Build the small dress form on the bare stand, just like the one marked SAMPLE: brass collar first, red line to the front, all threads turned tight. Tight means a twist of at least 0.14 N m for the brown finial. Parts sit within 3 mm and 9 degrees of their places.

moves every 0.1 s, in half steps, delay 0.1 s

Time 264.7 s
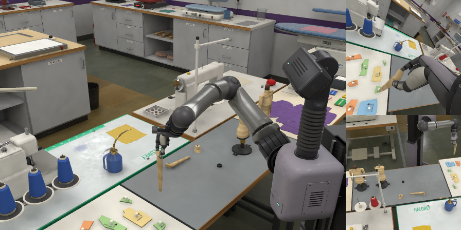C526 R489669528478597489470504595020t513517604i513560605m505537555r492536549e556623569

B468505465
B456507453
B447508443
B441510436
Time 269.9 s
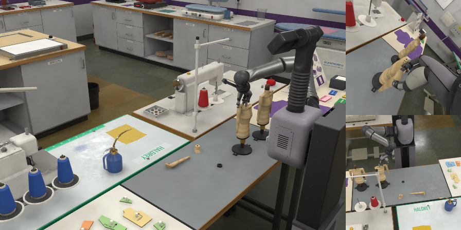C526 R587685670484598508567505574020t513517604i513560605m505538555r492536549e652627655

R510502503505494509500
R509506501
R506510500
R502512499503500501500
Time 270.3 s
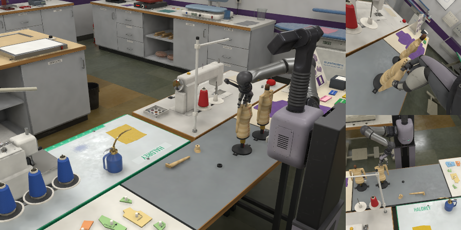C526 R589686671480598510565506575020t513517604i513560605m505538555r492536549e655628655

R499514498
R499516498
R499512498
R499508498
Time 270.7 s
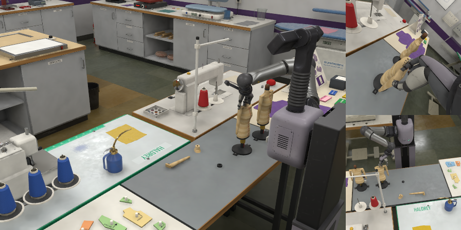C526 R589688671480597510565505575020t513517604i513560605m505538555r492536549e655629656

hold
hold
R497500497t500505499i500495499
Rt500502500i500498500
Rt500499500i500501500
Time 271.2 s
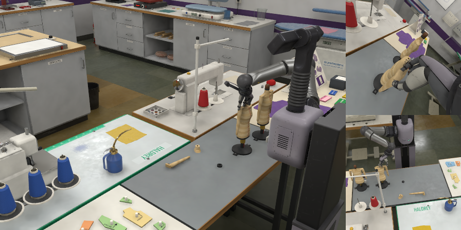C526 R589689671480597511565505575020t513517604i512560605m505538555r492536549e654629656

Rt500498500i500502500
R499500496t500497500i500503500
Ri500503500
hold
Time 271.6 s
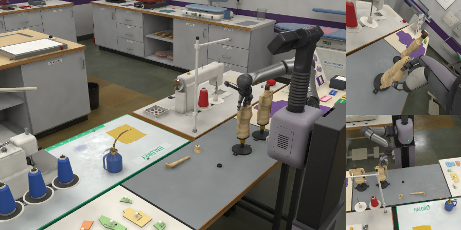C526 R588689671480597511565505575023t513514604i512562605m505538555r492536549e654629656

Ri500503500
hold
hold
R497484497500498500500t500497500i500507500m500500501r500500501
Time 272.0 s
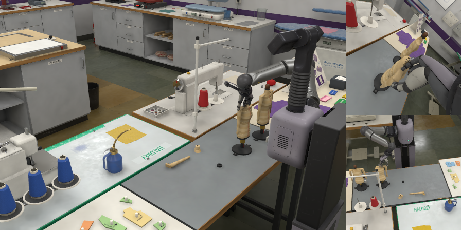C526 R588689671480597511565505575025t513513604i513563605m505538555r492536549e654629656

R492470496500496500500t500494500i500511500m500499504r500499503
R485464495499492498500t500495500i500508500m500500505r500499504
R480468497499488496500m500500505r500499504
R480466516497482493500i500499500m500500504r500499504
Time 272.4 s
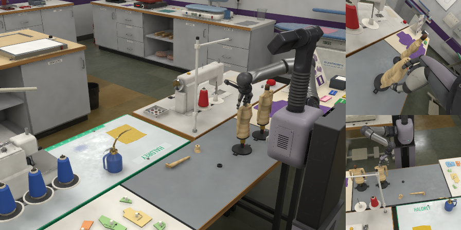C526 R588686670480597510564505577033t512509604i513572605m505537558r492535551e654628655

R485456540497478493500
R489444562496472491500
R493438573496470491500
R493442567498474490500
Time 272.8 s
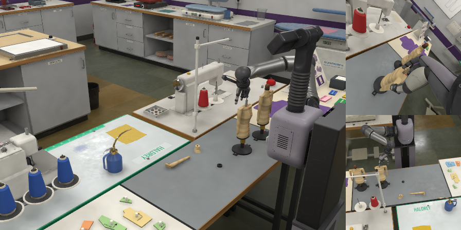C526 R585679677484599505554504584034t512508604i513572605m505537562r492534555e655626654

R494452553499480492500
R495468532500486496500
R497482516
hold
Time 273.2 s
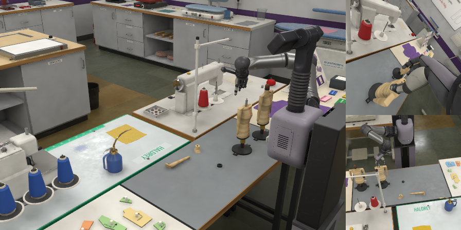C526 R584672684487599503545503589034t512508604i513572605m505537562r492534555e655626654

hold
hold
hold
B497500503
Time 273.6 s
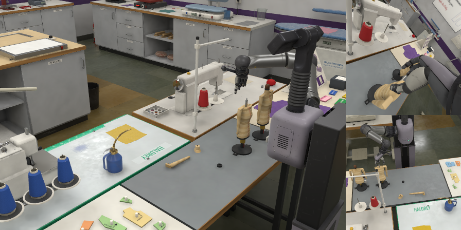C526 R584671685487599503544503590034t512508604i513572605m505537562r492534555e655626654

B489500512
B478500524
B467499537
B457498549
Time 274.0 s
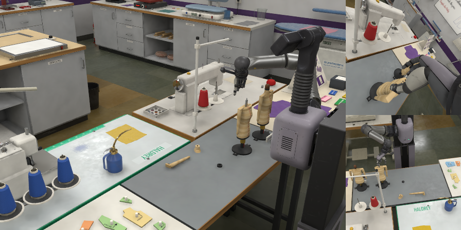C526 R582672677487599502538503593034t512508604i513572605m505537562r492534555e655626650

B448498559
B441498566
B436497571
B434496574
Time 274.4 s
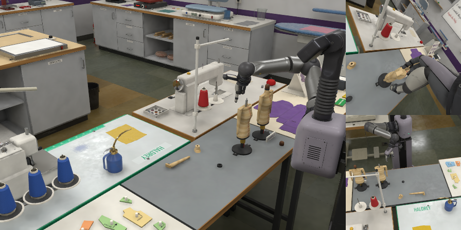C526 R579671655487599500522503597034t512508604i513572605m505537562r492534555e655626642

B434496575
B435496573
B439496569
B445497563
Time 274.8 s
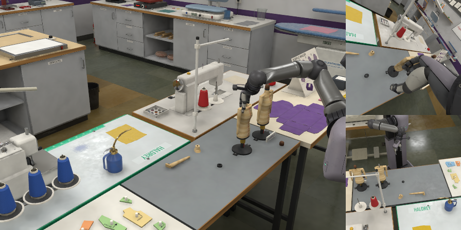C526 R581671626487599497500503600034t512508604i513572605m505537562r492534555e658626630

B453498554
B462499543
B473499531
B484500518
